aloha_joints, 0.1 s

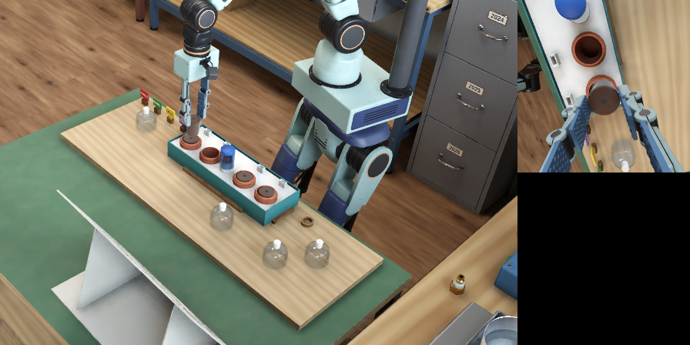R joints 10 20 12 109 -6 51 -98, 478 2 172, 1 -1 -100, 97 24 0, 39. Torso joints 424. Base. Camera 1220 1326 1230, -46 -63 -63, -84 53 9
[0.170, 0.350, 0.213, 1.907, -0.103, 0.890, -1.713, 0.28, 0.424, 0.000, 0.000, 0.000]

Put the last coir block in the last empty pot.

[0.104, 0.338, 0.234, 1.962, -0.106, 0.851, -1.621, 0.18, 0.424, 0.000, 0.000, 0.000]
